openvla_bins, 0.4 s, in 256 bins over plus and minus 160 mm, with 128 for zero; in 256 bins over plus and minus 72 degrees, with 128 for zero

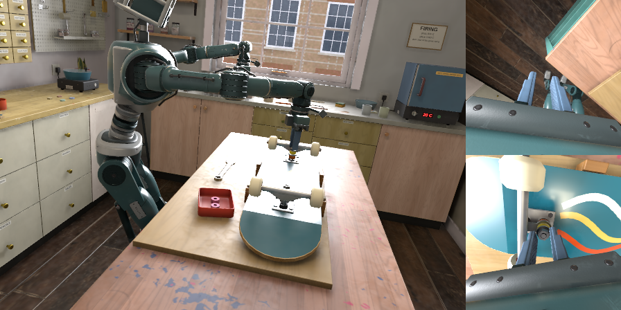R 227 -35 1295, -11 94 32, 14 34 -93, 23. L 41 -347 1820, -10 94 32, 27 34 -90, 26. Base. Camera 492, 10 -94 -32

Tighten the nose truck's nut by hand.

128 128 128 128 128 128 0 128 128 128 128 128 128 60 128 128 128
